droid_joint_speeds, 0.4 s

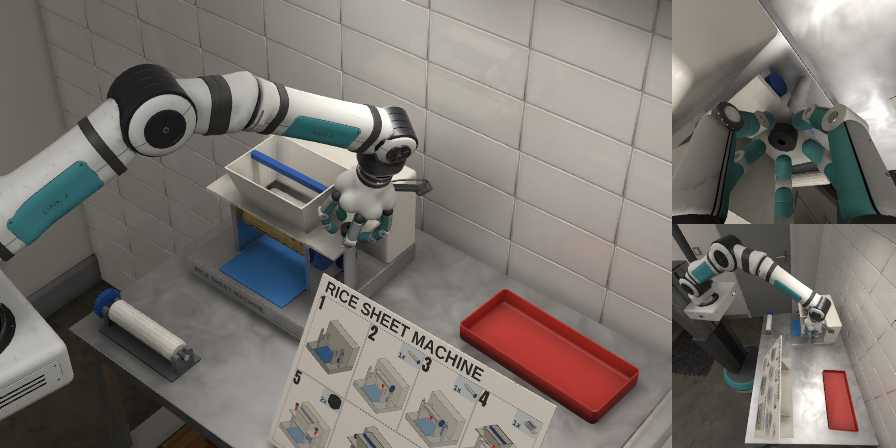R joints 11 57 64 21 69 153, 719 -44 191, -6 35 -94, -99 -12 2, 40, tips 0 -28 146, 26 -9 146, 16 22 147, -17 23 147, -27 -9 147. Torso joints 830. Base. Camera -195 -1189 1438, 47 60 -65, 78 -63 -3

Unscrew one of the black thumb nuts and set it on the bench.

[-0.03, -0.01, 0.03, -0.06, -0.04, 0.57, 0.75, 0.000, 0.000, 0.000, 0.000, 0.000, 0.000, 0.000, 0.000, 0.000, 0.000, 0.000, 0.000, 0.000, 0.000, 0.000, 0.000, 0.000, 0.000, 0.000]
